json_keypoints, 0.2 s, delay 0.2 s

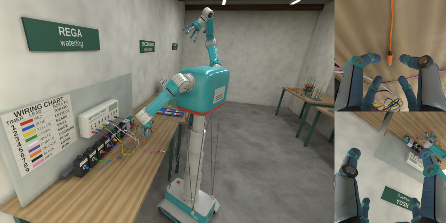R 287 -182 874, 57 28 -77, -26 95 15, 126, tips 0 -73 123, 72 0 123, 0 72 123, -72 0 123. L 351 273 61, -4 23 -97, -58 -80 -16, 49, tips 0 31 123, 32 0 123, 0 -31 123, -32 0 123. Base. Camera -548 1145 777, 57 -74 -36, -78 -63 5
{"right": {"points": [218.5, -215.7, 966.9, 305.8, -252.0, 863.0, 268.3, -112.6, 885.5], "thumb": [0.0, -72.6, 123.2], "index": [72.4, 0.0, 123.3], "middle": [0.0, 72.4, 123.3], "ring": [-72.4, 0.0, 123.3]}, "left": {"points": [356.3, 245.3, 178.0, 331.1, 245.1, 55.6, 371.4, 300.5, 66.9], "thumb": [0.0, 31.5, 123.3], "index": [31.6, 0.0, 123.3], "middle": [0.0, -31.4, 123.0], "ring": [-31.5, 0.0, 122.9]}, "base": [0.0, 0.0, 0.000]}

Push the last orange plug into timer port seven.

{"right": {"points": [218.3, -215.7, 966.9, 305.7, -251.9, 863.1, 268.2, -112.5, 885.6]}, "left": {"points": [356.3, 244.7, 173.3, 331.3, 244.2, 50.9, 371.8, 299.5, 62.2], "thumb": [0.0, 31.4, 123.3], "index": [31.5, 0.0, 123.3], "middle": [0.0, -31.9, 123.0], "ring": [-31.5, 0.0, 122.8]}}
